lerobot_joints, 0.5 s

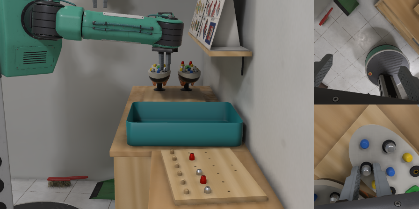R joints 83 29 -82 90 -96 95 -140, 630 -114 164, 0 0 -100, -34 94 0, 23. L joints 143 53 -125 94 120 -98 33, 552 373 437, 0 0 -100, 0 -100 0, 110. Torso joints 606. Base. Camera -349 -1546 431, 53 81 -24, 84 -55 0
{"right_j1.pos": 83.0, "right_j2.pos": 28.8, "right_j3.pos": -81.6, "right_j4.pos": 90.0, "right_j5.pos": -96.3, "right_j6.pos": 95.0, "right_j7.pos": -139.5, "right_grip.pos": 20, "left_j1.pos": 143.0, "left_j2.pos": 52.8, "left_j3.pos": -124.9, "left_j4.pos": 93.5, "left_j5.pos": 119.9, "left_j6.pos": -98.4, "left_j7.pos": 33.4, "left_grip.pos": 100, "t1.pos": 606.2, "forward.pos": 0.0, "left.pos": 0.0, "turn_left.pos": 0.0}

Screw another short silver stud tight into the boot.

{"right_j1.pos": 83.0, "right_j2.pos": 28.7, "right_j3.pos": -81.6, "right_j4.pos": 89.8, "right_j5.pos": -96.2, "right_j6.pos": 95.2, "right_j7.pos": -139.8, "right_grip.pos": 0, "left_j1.pos": 143.0, "left_j2.pos": 52.8, "left_j3.pos": -124.9, "left_j4.pos": 93.5, "left_j5.pos": 119.9, "left_j6.pos": -98.4, "left_j7.pos": 33.4, "left_grip.pos": 100, "t1.pos": 606.2, "forward.pos": 0.0, "left.pos": 0.0, "turn_left.pos": 0.0}
